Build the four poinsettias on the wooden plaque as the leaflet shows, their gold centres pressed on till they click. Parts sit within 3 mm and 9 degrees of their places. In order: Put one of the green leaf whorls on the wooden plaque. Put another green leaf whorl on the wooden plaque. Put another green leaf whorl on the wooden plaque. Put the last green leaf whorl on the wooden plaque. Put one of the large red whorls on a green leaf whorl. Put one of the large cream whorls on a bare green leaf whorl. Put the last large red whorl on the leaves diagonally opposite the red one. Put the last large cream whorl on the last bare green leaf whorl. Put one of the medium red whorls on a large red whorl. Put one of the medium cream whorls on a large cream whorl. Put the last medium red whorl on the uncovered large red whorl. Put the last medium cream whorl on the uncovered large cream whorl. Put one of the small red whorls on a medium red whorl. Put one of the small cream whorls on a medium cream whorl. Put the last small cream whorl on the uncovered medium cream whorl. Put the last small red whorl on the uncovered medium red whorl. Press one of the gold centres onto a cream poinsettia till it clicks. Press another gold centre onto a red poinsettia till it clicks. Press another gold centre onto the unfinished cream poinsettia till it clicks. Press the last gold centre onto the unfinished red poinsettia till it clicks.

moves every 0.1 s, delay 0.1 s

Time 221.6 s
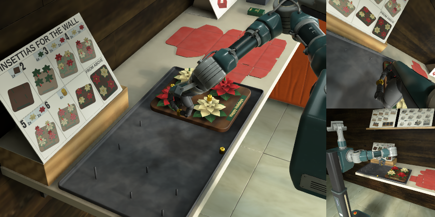C536 R512708531501600500436501577004t518533606i518559608m507545563r490543556l478542551e594634553

R509499555500503500500e531500502
R509499555500503500500
R509499554501503501500
R509500554501503501500
R509499555500503500500
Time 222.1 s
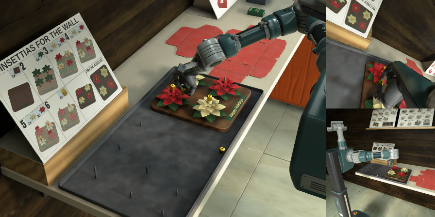C536 R516709560500600500440500580004t518533606i518559608m507545563r490543556l478542551e609635554

R509498555500503500500e510499499
R509499554501503500500e504500500
R509498554501503501500e501501500
R509499554e498500500
R509500553501503500500
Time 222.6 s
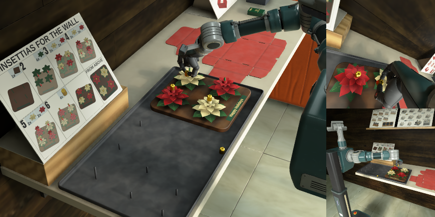C536 R521709589500600499444501583004t518533606i518559608m507545563r490543556l478542551e613635553

R507502544501503500500
R505504533
R504506519
R503507508
R501505502
